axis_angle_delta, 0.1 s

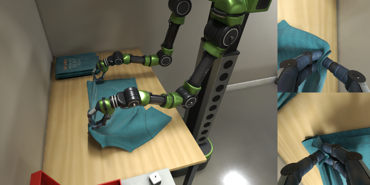R 664 -265 858, 50 4 -86, -83 32 -47, 0, tips 0 -6 144, 12 4 147, -12 4 145. L 735 285 993, 67 6 -74, 74 -17 65, 0, tips 0 3 144, 12 -10 146, -12 -10 146. Base. Camera 707 952 1716, -23 -73 -64, -96 29 1

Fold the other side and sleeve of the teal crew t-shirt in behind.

right thumb: 0.0 3.0 -2.1; index: 0.0 -2.7 -1.7; middle: 0.0 -2.4 -1.4
left position: -0.6 0.3 -1.8; rotation: 0.74 -0.67 -0.04 0.1; thumb: 0.0 -2.9 -2.1; index: 0.0 2.5 -1.3; middle: 0.0 2.6 -1.4
base: 0.0 0.0 0.0
